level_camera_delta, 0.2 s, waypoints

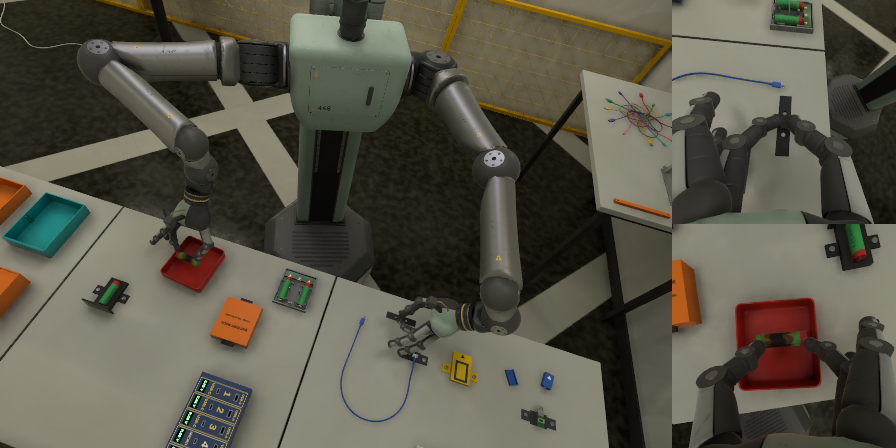R -293 902 501, -20 85 -49, -92 0 40, 44, tips 0 -31 145, 23 87 141, 0 31 146, -23 81 144. L 268 894 338, -69 70 21, 29 -1 96, 3, tips 0 12 145, 23 -78 145, 0 -9 147, -23 -78 145. Base. Camera 969, 9 82 56, 99 -11 0

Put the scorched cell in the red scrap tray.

R506514498499501499486t500517495i500500500m500476493r500500500 L500500500500500500497t500492497i500500500m500512495r500500500 B500500500
